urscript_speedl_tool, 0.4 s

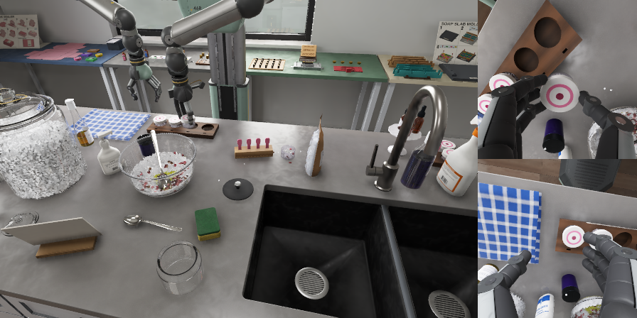R -423 541 1154, 0 100 0, 100 0 1, 78, tips 0 -50 145, 23 46 147, 0 46 147, -23 47 147. L -228 574 1024, 3 100 2, 45 1 -89, 54, tips 0 40 144, 23 -23 146, 0 -32 146, -23 -22 146. Base. Camera 1597, -2 62 79, 100 3 0

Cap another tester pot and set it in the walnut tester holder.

speedl(in_tool([0.001, 0.000, 0.000, 0.00, 0.00, 0.00]), a=5) # right
rq_move(96) # right
set_thumb([0.000, 0.000, 0.000]) # right
set_index([0.000, 0.000, 0.000]) # right
set_middle([0.000, 0.000, 0.000]) # right
set_ring([0.000, 0.000, 0.000]) # right
speedl(in_tool([0.029, -0.168, -0.027, -0.04, -0.05, 0.62]), a=5) # left
rq_move(177) # left
set_thumb([0.000, 0.000, 0.000]) # left
set_index([0.000, 0.000, 0.000]) # left
set_middle([0.000, 0.000, 0.000]) # left
set_ring([0.000, 0.000, 0.000]) # left
set_base([0.000, 0.000, 0.000])
